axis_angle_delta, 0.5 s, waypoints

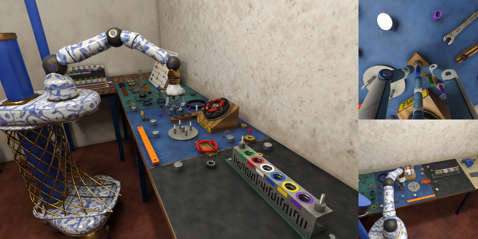R 658 -18 75, -1 0 -100, 79 61 -1, 20, tips 0 -18 146, 16 9 146, -15 9 146. Base. Camera 662 -1117 509, 1 91 -41, 100 -3 -4

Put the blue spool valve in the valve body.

position: -0.1 0.0 -0.5; rotation: -0.11 -0.98 -0.16 0.1; gripper: 0.9; thumb: 0.0 0.7 0.1; index: -0.5 -0.3 0.0; middle: 0.4 -0.3 0.0
